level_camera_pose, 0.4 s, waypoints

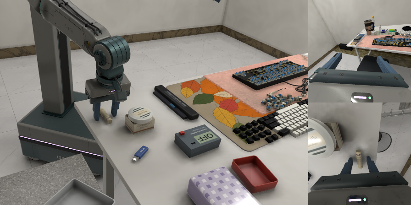R -100 476 691, -11 98 18, -86 0 -51, 43. L 364 268 1494, 84 29 -45, -53 29 -80, 110. Camera 1241, 4 52 85, 100 -8 0
R475619423489598518414500449043 L591567623584529455447529420110

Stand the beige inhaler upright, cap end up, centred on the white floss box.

R475619423489598518414500449015
